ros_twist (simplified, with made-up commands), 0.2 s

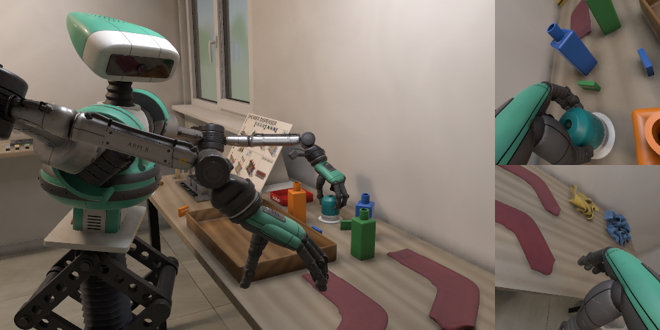R 382 -461 196, 0 0 -100, 100 0 0, 96, tips 15 -12 123, 21 106 124, 4 106 125, -13 107 122, -28 104 102. L 644 280 59, 1 0 -100, -65 76 0, 51, tips 13 -14 124, 24 -79 125, 7 -81 124, -10 -41 57, -21 -40 52. Base. Camera 293 -1121 556, 6 97 -25, 100 -6 -2

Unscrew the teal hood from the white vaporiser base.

right_twist: {linear: {x: 0.000, y: 0.000, z: 0.000}, angular: {x: 0.00, y: 0.00, z: 0.00}}
right_gripper: {position: 0.096}
right_thumb: {thumb_x: 0.000, thumb_y: 0.000, thumb_z: 0.000}
right_index: {index_x: 0.000, index_y: 0.000, index_z: 0.000}
right_middle: {middle_x: 0.000, middle_y: 0.000, middle_z: 0.000}
right_ring: {ring_x: 0.000, ring_y: 0.000, ring_z: 0.000}
right_little: {little_x: 0.000, little_y: 0.000, little_z: 0.000}
left_twist: {linear: {x: -0.001, y: -0.002, z: -0.006}, angular: {x: 0.01, y: 0.00, z: 1.83}}
left_gripper: {position: 0.037}
left_thumb: {thumb_x: 0.000, thumb_y: 0.000, thumb_z: 0.000}
left_index: {index_x: 0.000, index_y: 0.000, index_z: 0.000}
left_middle: {middle_x: 0.000, middle_y: 0.000, middle_z: 0.000}
left_ring: {ring_x: -0.002, ring_y: -0.004, ring_z: -0.006}
left_little: {little_x: 0.000, little_y: 0.000, little_z: 0.000}
cmd_vel: {linear: {x: 0.000, y: 0.000}, angular: {z: 0.00}}
